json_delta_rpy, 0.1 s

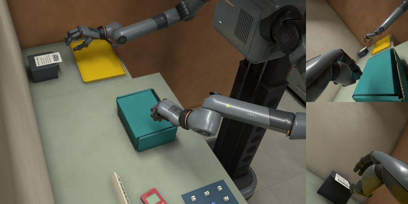R 630 -472 124, 82 -2 -57, 57 -2 82, 33, tips 16 22 123, 26 72 125, 6 72 125, -13 41 67. L 463 106 151, 24 -44 -87, -41 77 -50, 0, tips 16 -49 121, 24 -53 125, 6 -49 124, -14 -43 58. Base. Camera 837 774 979, -33 -63 -70, -91 42 5

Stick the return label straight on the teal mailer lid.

{"right": {"position": {"x": 0.1, "y": 0.0, "z": -0.4}}}
